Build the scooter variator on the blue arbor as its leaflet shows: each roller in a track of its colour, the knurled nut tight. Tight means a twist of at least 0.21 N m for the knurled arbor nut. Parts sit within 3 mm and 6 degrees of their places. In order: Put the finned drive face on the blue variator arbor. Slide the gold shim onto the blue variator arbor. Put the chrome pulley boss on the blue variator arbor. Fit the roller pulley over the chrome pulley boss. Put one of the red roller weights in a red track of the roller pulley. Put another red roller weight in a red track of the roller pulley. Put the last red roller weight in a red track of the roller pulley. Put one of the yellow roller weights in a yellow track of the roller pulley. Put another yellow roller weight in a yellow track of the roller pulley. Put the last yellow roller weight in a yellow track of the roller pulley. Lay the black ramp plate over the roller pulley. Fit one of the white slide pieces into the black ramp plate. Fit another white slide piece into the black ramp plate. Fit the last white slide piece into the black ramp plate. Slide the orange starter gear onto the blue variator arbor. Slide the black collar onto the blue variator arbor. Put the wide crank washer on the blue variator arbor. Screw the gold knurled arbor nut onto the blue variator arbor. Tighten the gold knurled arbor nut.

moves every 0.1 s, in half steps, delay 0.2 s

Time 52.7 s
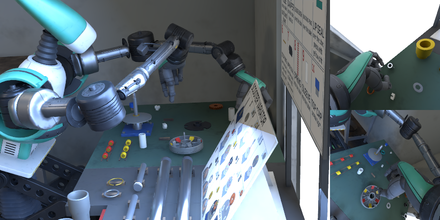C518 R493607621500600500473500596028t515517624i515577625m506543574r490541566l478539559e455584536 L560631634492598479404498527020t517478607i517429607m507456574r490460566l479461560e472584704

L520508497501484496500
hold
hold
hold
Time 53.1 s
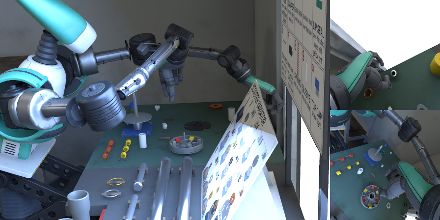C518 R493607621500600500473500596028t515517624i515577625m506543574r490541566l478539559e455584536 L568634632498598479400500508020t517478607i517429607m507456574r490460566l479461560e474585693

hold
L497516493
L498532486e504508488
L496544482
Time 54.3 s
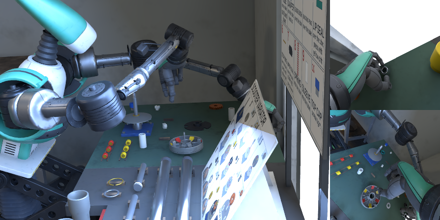C518 R493607621500600500473500596028t515517624i515577625m506543574r490541566l478539559e455584536 L567648628499598479400500507020t517478607i517429607m507456574r490460566l479461560e474590690

hold
L499500502t500497500i500502500
Lt501495500i501505500
hold
Li500505500
Lt500498500i500505501
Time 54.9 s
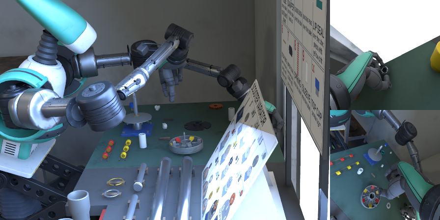C518 R493607621500600500473500596028t515517624i515577625m506543574r490541566l478539559e455584536 L567648628499598479400500507017t517475607i517431607m507456574r490460566l479461560e474590690

Lt500498500
Lt500497500
Lt500500499i501502498
Lt500498498i501504497m500500498r500500498l500500498
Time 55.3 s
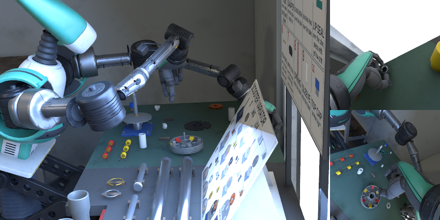C518 R493607621500600500473500596028t515517624i515577625m506543574r490541566l478539559e455584536 L567648628499598479400500507011t518472607i517436609m507456574r490460566l479461560e474590690

Lt500495497i501506496m500500497r500500497l501500497
Li500505498m500500497
Lt500495498i501507498m500500497r500500497l501499497
Lm500500497r500500497
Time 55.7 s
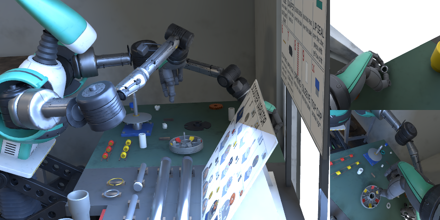C518 R493607621500600500473500596028t515517624i515577625m506543574r490541566l478539559e455584536 L567649628499598479400500507010t517471606i518437607m507456571r490460563l479461557e474590690

Lm500500497l500500498
Lm500500497r500500497l500500498
R498500499500502500500 L498496499
R496500495500512500500 L492478501500504500500m500500497r500499497l500499498
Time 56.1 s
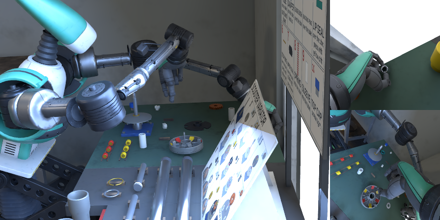C518 R493607621500600500473500596028t515517624i515577625m506543574r490541566l478539559e455584536 L567648628499598479400500507009t517471606i518437608m507456568r490460560l479460555e474590690

R494498488500524500500 L478458506500512500500
R488496482500538500500 L446448513502528501500e487466569
R485496477500550500500 L412450520500544503500m500499498r499499499l500499499e477466597
R484496471500560500500 L393448526499554502500e468478610
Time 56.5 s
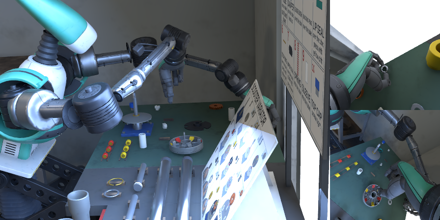C518 R493607619500600500486500599028t515517624i515577625m506543574r490541566l478539559e453584533 L563643629497598480401500514009t517471606i518437608m507456564r491459557l479459552e474588694

R484496471500562500500 L384444528499558502500e460486604
R486500475500556500500 L380446527500560503500r500499499
R488496479501546498500 L383442526500562503500
R491498486500530500500 L383444526500562503500
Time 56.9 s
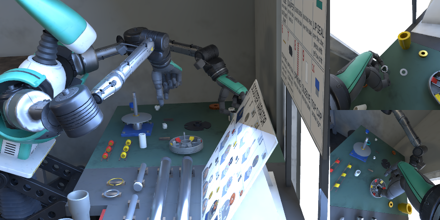C518 R489606613500600500529500596028t515517624i515577625m506543574r490541566l478539559e443581522 L540631634490598483414500551010t517471606i518437608m507455563r490458557l478458551e467582716

R496498492500518500500 L381444525500562503500e465502552
R498500496 L381444525500562503500e467496543
L381444525499562504500e470496535
L381442525499562504500e472494529
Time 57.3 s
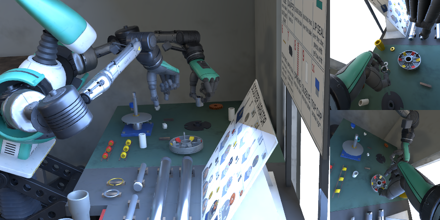C518 R488606610500600500549500587028t515517624i515577625m506543574r490541566l478539559e438580518 L514619640484598489445500584010t517471606i518437608m507455563r490457556l478458551e459583730

L383446526502560504500
L396450524500554503500
L416460518500544503500
R500500500500502500500 L442472512500532503500
